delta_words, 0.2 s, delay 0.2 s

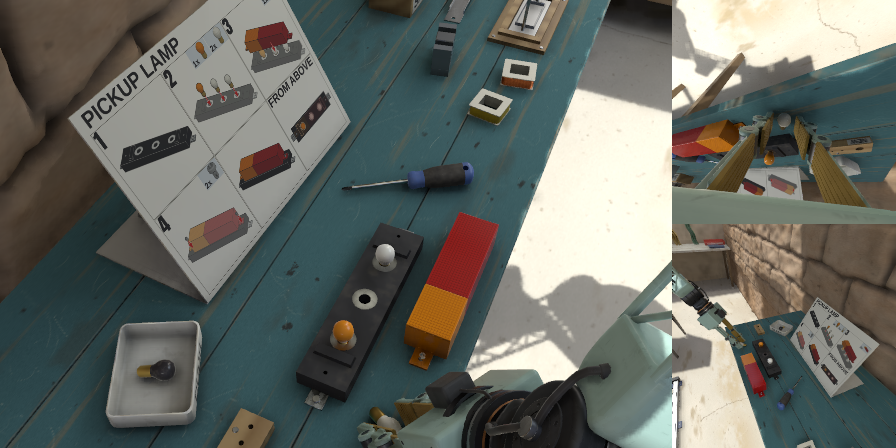R 67 770 381, -33 82 47, -82 0 -57, 42. Camera 801, 0 75 67, 100 0 0

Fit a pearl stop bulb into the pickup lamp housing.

R right 0 tipaway 0 close 23
